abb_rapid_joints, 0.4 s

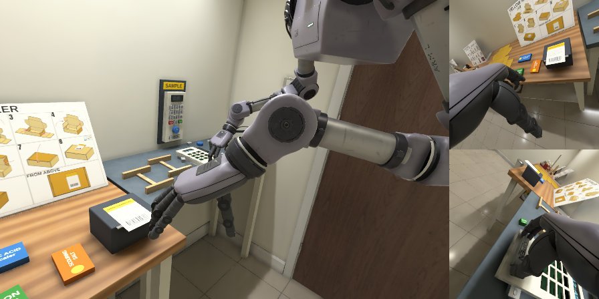R joints -34 40 105 71 -45 -64, 242 -371 40, 2 0 -100, 59 81 1, 69, tips 15 4 124, 24 88 125, 5 88 125, -12 42 56, -28 39 51. L joints -42 14 139 3 -60 12, 260 300 188, 0 0 -100, -100 0 0, 96, tips 15 12 123, 26 -105 124, 5 -106 125, -16 -106 122, -40 -102 103. Torso joints 699. Base. Camera 233 633 443, -1 -95 -32, -99 -4 13
T_ROB_R: MoveAbsJ [-34.0,40.2,105.3,70.9,-44.7,-64.4], vmax, fine, tool0;
T_ROB_R: g_MoveTo 69.1;
T_ROB_R: Set_thumb [15.2,3.8,124.4];
T_ROB_R: Set_index [24.3,88.1,125.3];
T_ROB_R: Set_middle [5.0,87.8,125.1];
T_ROB_R: Set_ring [-11.6,41.5,56.1];
T_ROB_R: Set_little [-27.5,39.1,51.2];
T_ROB_L: MoveAbsJ [-41.9,13.5,139.0,3.0,-59.8,11.8], vmax, fine, tool0;
T_ROB_L: g_MoveTo 96.0;
T_ROB_L: Set_thumb [15.0,12.0,123.1];
T_ROB_L: Set_index [25.9,-105.4,124.4];
T_ROB_L: Set_middle [5.0,-106.2,125.3];
T_ROB_L: Set_ring [-16.1,-106.3,121.7];
T_ROB_L: Set_little [-39.7,-102.0,103.2];
Set_torso [698.5];
Set_base [0.0,0.0,0.0];

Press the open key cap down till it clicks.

T_ROB_R: MoveAbsJ [-34.8,41.3,106.9,70.4,-44.3,-62.7], vmax, fine, tool0;
T_ROB_R: g_MoveTo 77.4;
T_ROB_R: Set_thumb [14.9,-0.3,124.5];
T_ROB_R: Set_index [24.2,90.8,125.3];
T_ROB_R: Set_middle [5.0,94.8,126.0];
T_ROB_R: Set_ring [-11.7,41.9,56.1];
T_ROB_R: Set_little [-27.6,39.5,51.2];
T_ROB_L: MoveAbsJ [-41.9,13.5,139.1,3.0,-59.9,11.8], vmax, fine, tool0;
Set_base [0.1,0.0,0.0];
